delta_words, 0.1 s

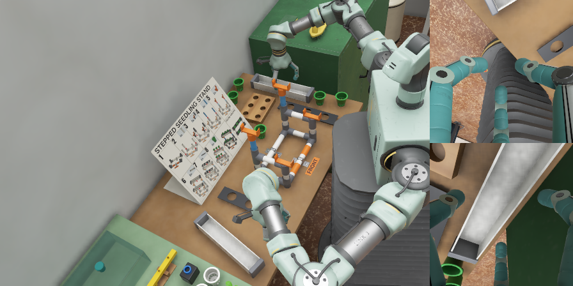R 53 1260 1406, 0 100 0, 53 0 84, 98, tips 0 -57 146, 49 28 147, -49 28 147. L -54 1128 599, 2 100 0, -72 2 69, 40, tips 0 28 146, 24 -14 147, -24 -14 147. Base. Camera 1329, -15 75 64, 98 20 0

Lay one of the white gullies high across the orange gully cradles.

R left 1 down 24 tipaway 0 open 1t500500501i500500500m500500500 L right 0 close 1t500500500i500500500m500500500 B500500500
